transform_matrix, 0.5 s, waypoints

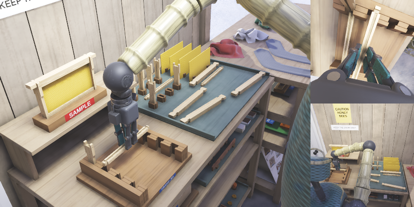R 647 163 972, -1 0 -100, -100 0 1, 18. Base. Camera 83 707 1614, 53 -65 -55, -80 -60 -5
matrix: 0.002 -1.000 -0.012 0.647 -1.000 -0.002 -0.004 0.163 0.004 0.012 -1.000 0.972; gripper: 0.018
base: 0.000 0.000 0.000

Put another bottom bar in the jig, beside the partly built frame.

matrix: 0.001 -1.000 -0.008 0.648 -1.000 -0.001 0.001 0.163 -0.001 0.008 -1.000 0.960; gripper: 0.000
